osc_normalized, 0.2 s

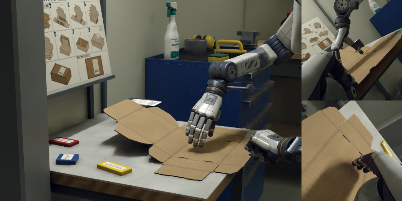R 383 -13 31, 18 1 -98, -1 100 0, 96, tips 15 -12 123, 21 106 124, 4 106 126, -13 107 122, -28 104 102. L 204 77 21, 53 -38 -76, -62 44 -65, 0, tips 21 -44 80, 17 -48 125, 6 -43 74, -10 -41 66, -22 -39 59. Base. Camera -64 1410 477, 40 -89 -22, -91 -41 1

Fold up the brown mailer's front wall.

[-0.002, 0.003, -0.042, 0.000, 0.000, 0.000, -1.00, 0.000, 0.000, 0.000, 0.000, 0.000, 0.000, 0.000, 0.000, 0.000, 0.000, 0.000, 0.000, 0.000, 0.000, 0.000, 0.010, 0.009, -0.071, -0.048, -0.075, -0.021, 1.00, 0.000, 0.000, 0.000, 0.000, 0.000, 0.000, 0.000, 0.000, 0.000, 0.000, 0.000, 0.000, 0.000, 0.000, 0.000, 0.000, 0.000, 0.000]
